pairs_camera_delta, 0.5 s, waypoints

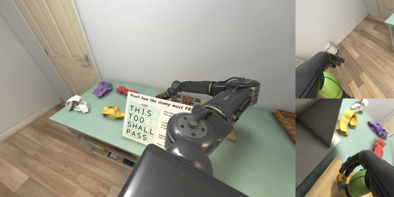R 89 73 743, 3 77 64, -98 -11 19, 17, tips 15 30 124, 24 62 125, 6 61 125, -10 40 60, -21 39 54. L -570 227 103, 0 76 65, 87 32 -38, 96, tips 15 12 123, 21 -106 124, 4 -106 125, -13 -107 122, -28 -104 102. Base. Head -60 40. Camera 614, 0 -76 -65

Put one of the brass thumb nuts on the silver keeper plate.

R: position x=+54 y=-42 z=+29 rotation rx=-5.2 ry=+24.1 rz=+4.8 grip=-15 thumb thumb_x=+1 thumb_y=+10 thumb_z=-3 index index_x=-1 index_y=-6 index_z=-2 middle middle_x=+0 middle_y=-5 middle_z=-2 ring ring_x=+0 ring_y=+1 ring_z=-3 little little_x=+0 little_y=+1 little_z=-2 | L: position x=+0 y=+0 z=+0 rotation rx=+0.0 ry=+0.0 rz=+0.1 | base forward=+0 left=+0 turn_left=+0.0 | head pan=+0.1 tilt=-0.1
